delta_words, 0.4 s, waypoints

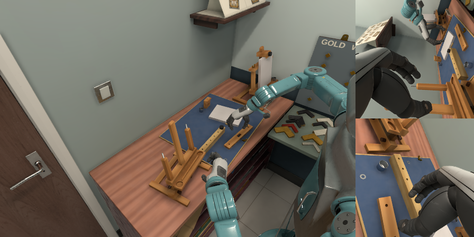R 274 750 813, 5 100 7, -99 4 11, 44, tips 15 17 124, 24 76 125, 6 76 125. L 74 628 463, -37 72 59, -49 39 -78, 46, tips 15 -17 124, 24 -77 125, 6 -77 125. Base. Camera 1696, -4 64 77, 100 6 0

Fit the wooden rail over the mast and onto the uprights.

R right 9 down 11 away 67 tipnear 2 cw 4 tipleft 8 close 1t500499500i500500500m500500500 L left 26 down 78 near 10 tipnear 19 cw 5 tipright 2 open 1t500500500i500500500m500500500 B500500500
